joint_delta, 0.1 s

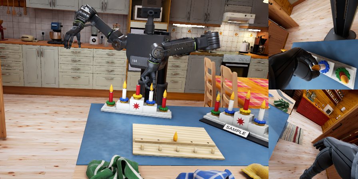R joints -14 128 26 114 101 -53 45, 494 -282 336, 0 0 -100, 100 0 0, 81, tips 13 -10 103, 18 89 104, 3 90 105, -11 90 102, -24 88 86. L joints 114 52 -117 117 111 -66 -47, 415 179 159, 9 36 -93, 23 90 37, 13, tips 13 -25 104, 20 -51 105, 5 -51 104, -8 -35 47, -18 -35 43. Torso joints 709. Base. Camera 1595 602 480, -88 -39 -26, -42 90 7

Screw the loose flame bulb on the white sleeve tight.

R501499500501500500500500 L486469516484544417139487t501487496i499508498m500505498r500500500l500500499 B500500500
